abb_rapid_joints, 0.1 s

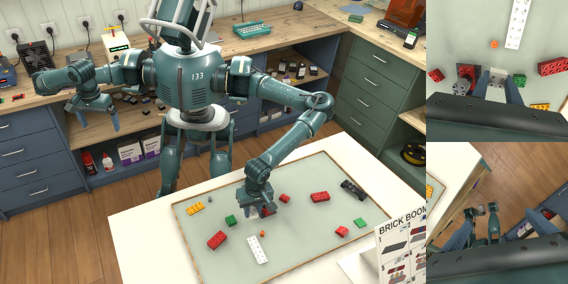R joints 98 57 -64 120 -68 115 -111, 345 -234 286, 0 0 -100, 0 -100 0, 110. L joints 103 59 -115 101 -86 75 67, 458 312 73, 1 0 -100, 44 -90 0, 31. Torso joints 380. Base. Camera 1065 306 958, -71 -15 -68, -18 98 -2
T_ROB_R: MoveAbsJ [98.0,56.7,-64.2,120.0,-68.3,115.1,-110.8], vmax, fine, tool0;
T_ROB_R: g_MoveTo 110.0;
T_ROB_L: MoveAbsJ [103.1,58.9,-115.2,101.5,-86.4,74.7,66.8], vmax, fine, tool0;
T_ROB_L: g_MoveTo 30.8;
Set_torso [380.3];
Set_base [0.0,0.0,0.0];

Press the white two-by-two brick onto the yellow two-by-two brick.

T_ROB_L: MoveAbsJ [107.3,66.2,-114.4,111.2,-86.5,79.6,72.1], vmax, fine, tool0;
T_ROB_L: g_MoveTo 21.6;
